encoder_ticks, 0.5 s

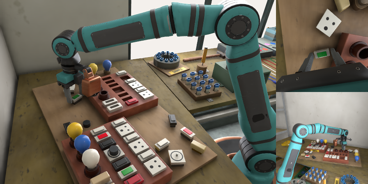R joints 22 20 87 0 73 -154, 791 -297 41, 0 0 -100, -75 -66 0, 58. Base. Camera 747 477 568, -23 -80 -56, -97 26 3
2300,2276,3033,2047,2881,300,58,0,0,2048

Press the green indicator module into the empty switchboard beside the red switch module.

2300,2275,3024,2047,2891,300,36,0,0,2048
